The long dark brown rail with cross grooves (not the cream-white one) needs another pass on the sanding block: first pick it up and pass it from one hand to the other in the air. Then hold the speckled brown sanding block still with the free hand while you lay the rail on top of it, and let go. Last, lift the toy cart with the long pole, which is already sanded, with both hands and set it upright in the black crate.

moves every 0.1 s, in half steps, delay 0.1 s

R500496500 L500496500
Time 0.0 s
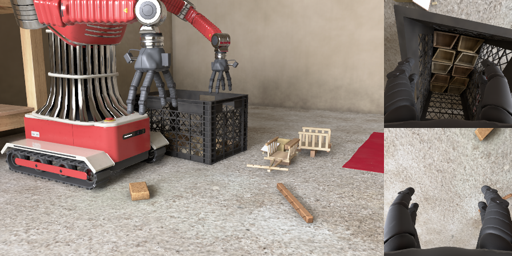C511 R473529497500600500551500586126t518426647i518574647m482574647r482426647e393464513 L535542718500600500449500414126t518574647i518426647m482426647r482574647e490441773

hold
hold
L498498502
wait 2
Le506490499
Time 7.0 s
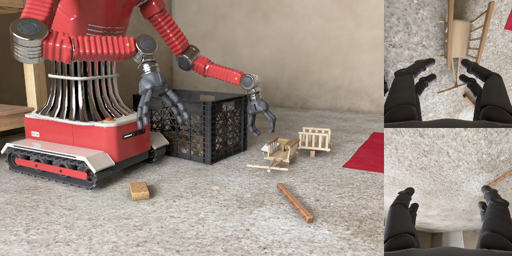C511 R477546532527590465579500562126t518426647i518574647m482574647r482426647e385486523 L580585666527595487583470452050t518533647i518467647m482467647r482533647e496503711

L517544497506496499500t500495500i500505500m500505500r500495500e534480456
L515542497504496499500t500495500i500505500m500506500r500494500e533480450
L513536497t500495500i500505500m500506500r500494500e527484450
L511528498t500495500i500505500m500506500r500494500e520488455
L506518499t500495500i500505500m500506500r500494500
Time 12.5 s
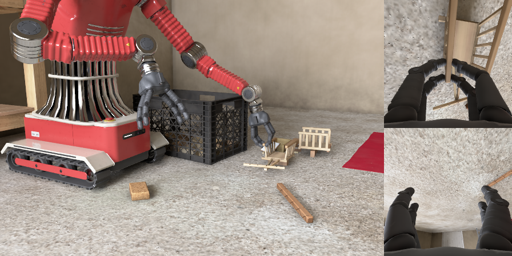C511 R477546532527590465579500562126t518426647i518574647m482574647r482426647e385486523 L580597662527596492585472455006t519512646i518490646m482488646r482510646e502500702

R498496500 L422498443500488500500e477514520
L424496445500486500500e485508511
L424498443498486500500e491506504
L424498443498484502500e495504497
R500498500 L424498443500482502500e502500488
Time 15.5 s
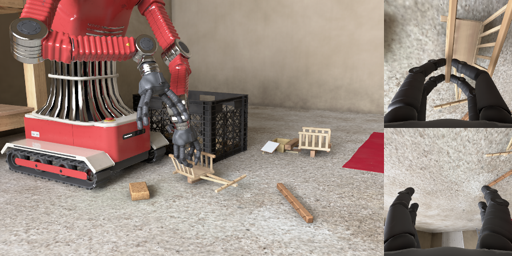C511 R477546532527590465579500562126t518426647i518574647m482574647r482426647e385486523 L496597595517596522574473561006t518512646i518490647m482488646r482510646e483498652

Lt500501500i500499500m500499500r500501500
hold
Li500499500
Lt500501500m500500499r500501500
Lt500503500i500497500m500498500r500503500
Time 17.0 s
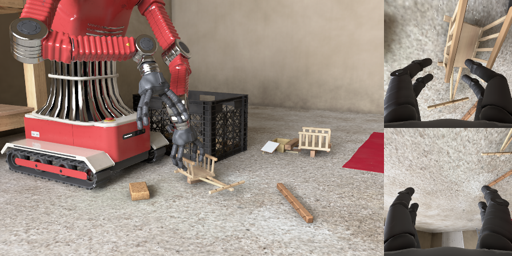C511 R477546532527590465579500562126t518426647i518574647m482574647r482426647e385486523 L496597595518596522574472561064t518540646i518460646m482460647r482539646e483498652

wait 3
L500496500
hold
L500492500
L495472495
L492446490500502500500
L497424495499514506500
L504414509495530513500
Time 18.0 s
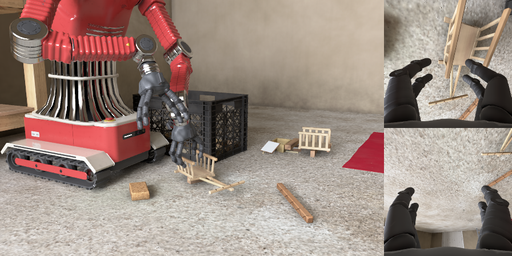C511 R477546532527590465579500562126t518426647i518574647m482574647r482426647e385486523 L495592594518596522575473561066t518541646i518459646m482459647r482540646e486497654

L514418523494544519500
R499498504 L518430532491554523500
R503506525 L521440537491558523500
R507516555500500498500 L522444539490560520500
R512526582 L522452539490560518500
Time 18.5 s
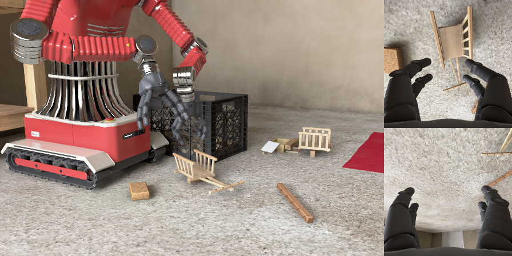C511 R477547534527590465579500561126t518426647i518574647m482574647r482426647e385487524 L498573599509599510595489528066t518541646i518459646m482459647r482540646e504493672

R513532603501498496500 L526454542490560518500
R516538618e542552556 L524458540489560516500
R518536622e546550563 L524458540489560516500
R518534622500500498500e549550571 L524462540487560514500
R517534624e545548579 L528462541487560512500
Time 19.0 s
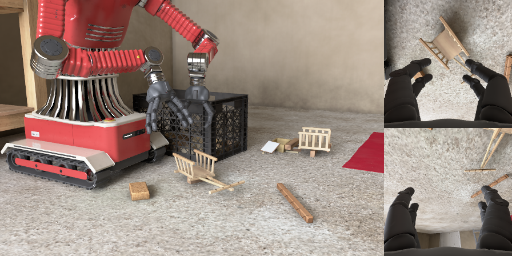C511 R481556560529589465578498562126t518426647i518574647m482574647r482426647e395499537 L504563609496600499597503475066t518541646i518459646m482459647r482540646e516485689

R518532622e546542583 L526466540485560511500
R517530626e547536587 L529464539485562511500
R515532626 L530462541485562511500
R515532624500498502500 L532462541486560509500
R517534626 L536458544484558509500
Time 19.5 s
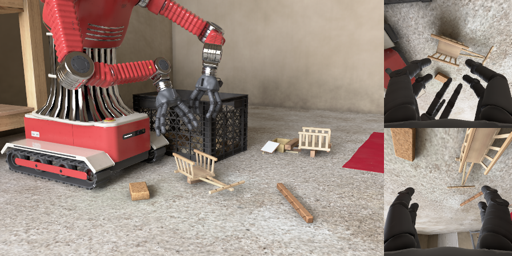C511 R486565592530589465578498562126t518426647i518574647m482574647r482426647e406510558 L511554619484598492569506428066t518541646i518459646m482459647r482540646e523475704

R514538621 L536454544484554507500
R512546611500500502500 L532452543489540506500
R510554598e531502586 L529454539495524503500
R505558564 L516470524500510502500
R502558531 L506486509
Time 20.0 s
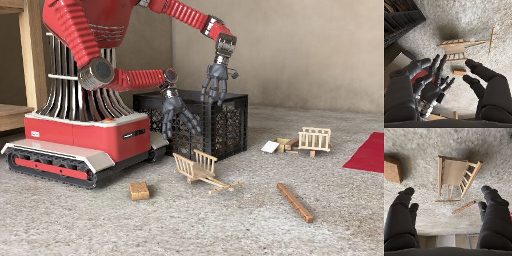C511 R489579624528589465578500562126t518426647i518574647m482574647r482426647e417513587 L520542631474596490534500406066t518541646i518459646m482459647r482540646e525466717

R500536508
R500512502 L500498500500500500500
hold
hold
R508518502500508500500
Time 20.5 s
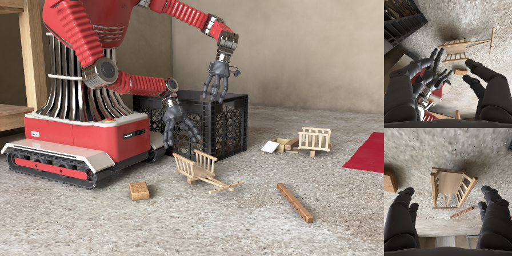C511 R489585626528589465578500562126t518426647i518574647m482574647r482426647e417513589 L520541632474596491533500406066t518541646i518459646m482459647r482540646e525466717

R513540505500514500500
R515552507500518500500
R515550505500518498500
R513544497500512498500
R509534488
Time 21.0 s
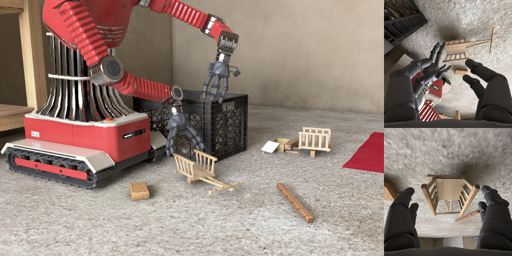C511 R493596627524589461585500552126t518426647i518574647m482574647r482426647e422511601 L520542632474596491533500406066t518541646i518459646m482459647r482540646e525466717

R507528487
R506518493
R503508495
hold
hold
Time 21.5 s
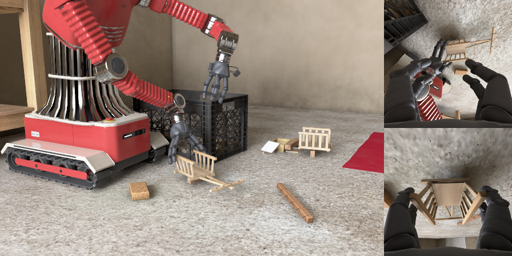C511 R494602624524589462586499551126t518426647i518574646m482574647r482426647e424510602 L520542632474596491533500406066t518541646i518459646m482459647r482540646e525466717

hold
Rm500497500r500503500
Rm500493500r500507500
Rm500490500r500510500
Rm500490499r500510499
Rm500490499r500510499
Rt500505501i500493502m500497501r500503501
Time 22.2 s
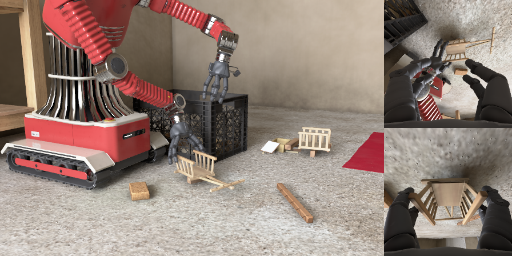C511 R494602624524589462586499552126t518426646i518574646m482562646r482438646e424510602 L520542632474596491533500406066t518541646i518459646m482459647r482540646e525466717

Rt500513504i500481506m500487504r500513504
Rt500520505i500470507m500475504r500525504
R499498496500496500500t500519504i500470505m500470502r500530502
R497498485500488500500i500473505r500530501
R495498474498480500500m500470501r500531501
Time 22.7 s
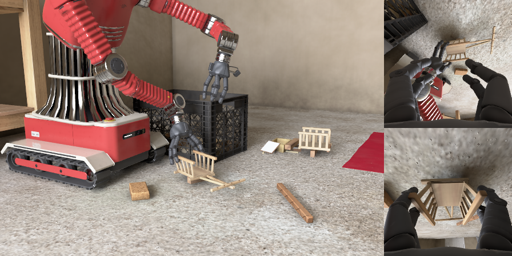C511 R494602624524589462585499553116t518434648i518566649m482560648r482440648e424510602 L520542632474596491533500406066t518541646i518459646m482459647r482540646e525466717

R495500464498472500500i500477504
R496500460498468500500m500469501e481508433
R495498454498468500500
R497498454498468500500m500471502
R497500454498470500500
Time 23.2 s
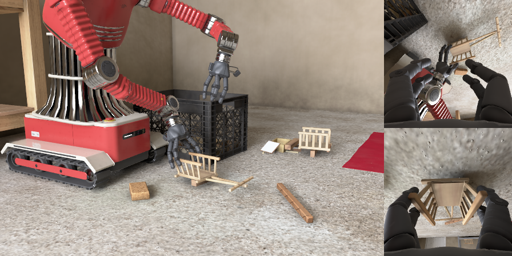C511 R493603613535589470566500575115t518434648i518565648m482560648r482440648e417513583 L520542632474596491533500406066t518541646i518459646m482459647r482540646e525466717

R498500451498470498500
R497500444498468498500i500477505m500469501
R499498445498468498500
R502498443498468498500
R502500439498470498500m500471501
